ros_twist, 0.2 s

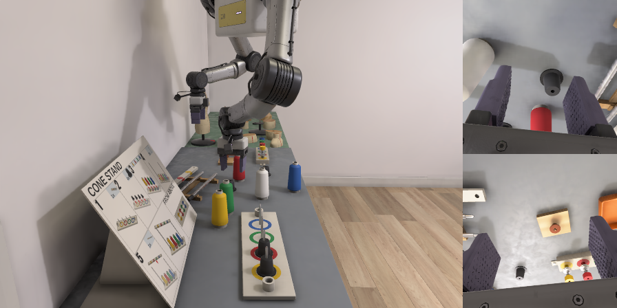R 110 -300 211, 0 0 -100, -57 -82 0, 94. L 155 132 118, -1 0 -100, 70 -71 -1, 56. Base. Camera 659 1133 497, -43 -86 -29, -89 45 -1

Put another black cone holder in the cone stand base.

right_twist: {linear: {x: 0.000, y: 0.000, z: 0.000}, angular: {x: 0.00, y: 0.00, z: 0.00}}
right_gripper: {position: 0.094}
left_twist: {linear: {x: -0.044, y: -0.182, z: -0.096}, angular: {x: 0.00, y: 0.00, z: 0.00}}
left_gripper: {position: 0.056}
cmd_vel: {linear: {x: 0.000, y: 0.000}, angular: {z: 0.00}}
